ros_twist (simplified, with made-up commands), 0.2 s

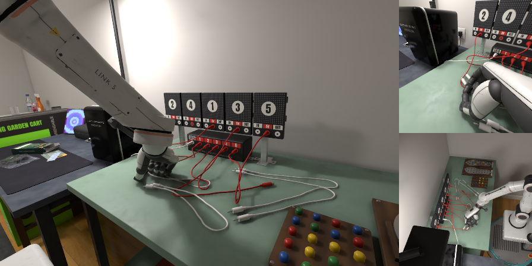R 481 137 780, -16 49 -85, 95 32 1, 0, tips 24 57 156, 27 74 157, 9 61 105, -14 57 94, -31 55 84. Base. Camera 125 -385 1097, 77 58 -28, 59 -81 -6

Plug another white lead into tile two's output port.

twist: {linear: {x: 0.000, y: 0.000, z: 0.000}, angular: {x: 0.00, y: 0.00, z: 0.00}}
gripper: {position: 0.000}
thumb: {thumb_x: -0.001, thumb_y: 0.018, thumb_z: -0.001}
index: {index_x: 0.000, index_y: 0.000, index_z: 0.000}
middle: {middle_x: 0.000, middle_y: 0.000, middle_z: 0.000}
ring: {ring_x: 0.000, ring_y: 0.000, ring_z: 0.000}
little: {little_x: 0.000, little_y: 0.000, little_z: 0.000}
cmd_vel: {linear: {x: 0.000, y: 0.000}, angular: {z: 0.00}}
